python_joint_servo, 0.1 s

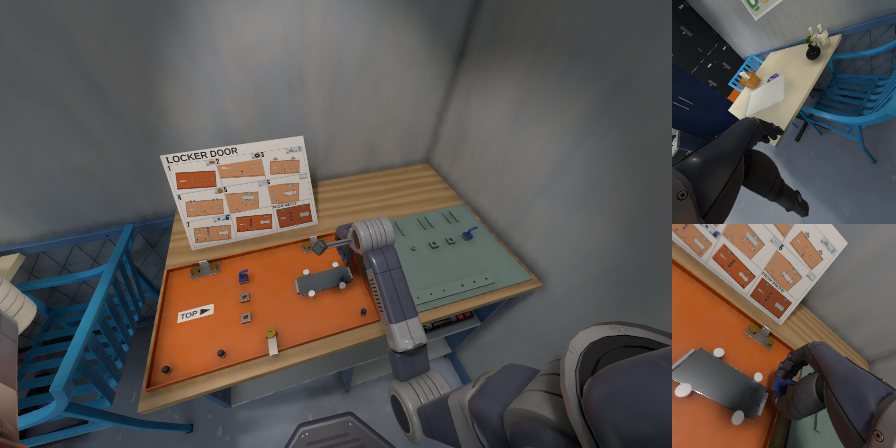R joints -21 20 13 98 -6 -81 2, 525 -122 87, 0 -1 -100, 100 8 0, 19, tips 15 29 124, 24 63 125, 6 64 125, -10 43 56, -22 42 51. L joints 41 82 84 113 -47 -96 -83, 110 605 222, 0 0 -100, -43 -90 0, 96, tips 15 12 123, 21 -106 124, 4 -106 125, -13 -107 122, -28 -104 102. Torso joints 607. Base. Camera 111 -14 668, 67 -13 -73, -19 -98 0
right.servo_j([-0.374, 0.346, 0.229, 1.717, -0.112, -1.406, 0.028])
right.gripper.move(0.019)
right.move_thumb(0.015, 0.029, 0.124)
right.move_index(0.024, 0.063, 0.125)
right.move_middle(0.006, 0.064, 0.125)
right.move_ring(-0.010, 0.043, 0.056)
right.move_little(-0.022, 0.042, 0.051)
left.servo_j([0.709, 1.428, 1.463, 1.968, -0.829, -1.669, -1.449])
left.gripper.move(0.096)
left.move_thumb(0.015, 0.012, 0.123)
left.move_index(0.021, -0.106, 0.124)
left.move_middle(0.004, -0.106, 0.125)
left.move_ring(-0.013, -0.107, 0.122)
left.move_little(-0.028, -0.104, 0.102)
torso.move(0.607)
base.move(0.000, 0.000, 0.000)

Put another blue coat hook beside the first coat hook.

right.servo_j([-0.508, 0.377, 0.150, 1.670, -0.212, -1.411, 0.225])
right.gripper.move(0.004)
right.move_thumb(0.017, 0.048, 0.118)
right.move_index(0.023, 0.052, 0.122)
right.move_middle(0.005, 0.055, 0.121)
right.move_ring(-0.010, 0.042, 0.056)
right.move_little(-0.021, 0.041, 0.051)
